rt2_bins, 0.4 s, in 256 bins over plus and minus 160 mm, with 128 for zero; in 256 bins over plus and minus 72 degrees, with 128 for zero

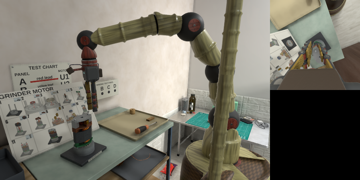R 411 457 205, 0 -4 -100, -97 24 -1, 25. Camera -244 781 440, 74 -64 -22, -65 -76 0

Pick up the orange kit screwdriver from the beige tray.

0 124 101 117 120 132 174 170
